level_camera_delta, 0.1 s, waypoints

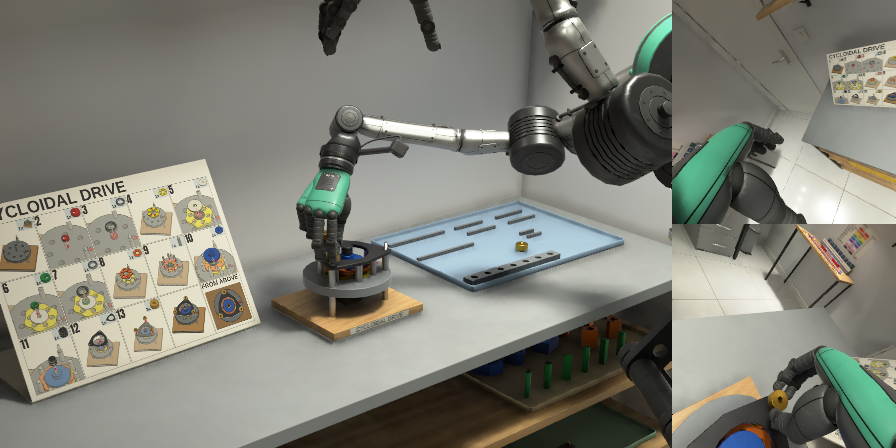R -8 637 1640, -1 100 0, -35 -1 -94, 17, tips 15 30 124, 24 63 126, 6 62 125, -11 43 56, -22 42 51. L 52 207 1198, 0 100 -1, 100 0 3, 96, tips 15 12 123, 21 -106 124, 4 -106 125, -13 -107 122, -28 -104 102. Base. Camera 1572, 0 34 94, 100 0 0

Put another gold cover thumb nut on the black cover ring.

R500500500500521500485t501516495i499493498m500493497r500500500l501499501 L500500500501500500500 B500500500
